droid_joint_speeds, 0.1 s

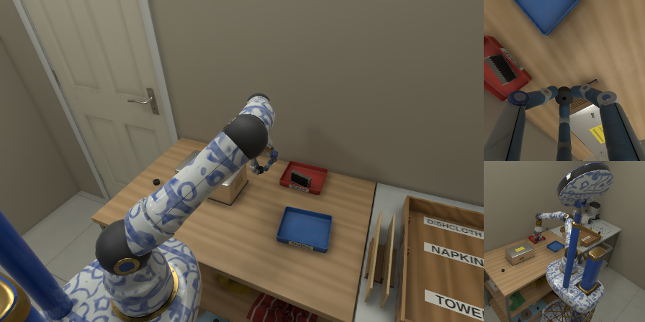R joints 43 57 61 82 -51 71 -91, 595 -77 166, 1 0 -100, -42 91 0, 23, tips 0 -20 146, 17 10 146, -17 10 146. Torso joints 590. Base. Camera -167 -409 828, 71 37 -60, 43 -90 -5

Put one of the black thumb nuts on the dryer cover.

[-0.10, -0.02, 0.14, 0.06, -0.05, 0.07, -0.50, 0.94, 0.000, 0.000, 0.000, 0.000, 0.000, 0.000, 0.000, 0.000, 0.000, 0.000, 0.000, 0.000, 0.00]
